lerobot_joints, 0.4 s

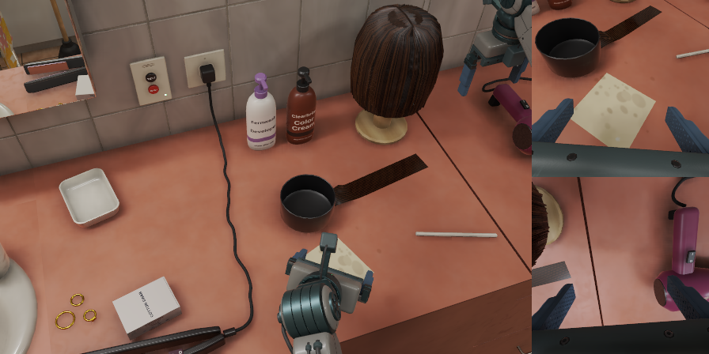R joints 48 0 67 0 -115 0, 725 -239 169, 0 0 -100, 0 -100 0, 110. L joints -12 15 122 42 -66 147, 476 198 74, 58 -49 -64, -65 -76 0, 110. Torso joints 852. Camera 43 469 947, 59 -20 -78, -32 -95 0
{"right_j1.pos": 48.0, "right_j2.pos": 0.0, "right_j3.pos": 67.5, "right_j4.pos": -0.1, "right_j5.pos": -115.4, "right_j6.pos": 0.0, "right_grip.pos": 100, "left_j1.pos": -11.9, "left_j2.pos": 14.8, "left_j3.pos": 122.1, "left_j4.pos": 41.6, "left_j5.pos": -66.2, "left_j6.pos": 146.8, "left_grip.pos": 100, "t1.pos": 851.5}

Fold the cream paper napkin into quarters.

{"right_j1.pos": 48.0, "right_j2.pos": 0.0, "right_j3.pos": 67.5, "right_j4.pos": -0.1, "right_j5.pos": -115.4, "right_j6.pos": 0.0, "right_grip.pos": 100, "left_j1.pos": -10.5, "left_j2.pos": 8.4, "left_j3.pos": 114.6, "left_j4.pos": 38.7, "left_j5.pos": -63.5, "left_j6.pos": 139.7, "left_grip.pos": 48, "t1.pos": 851.6}
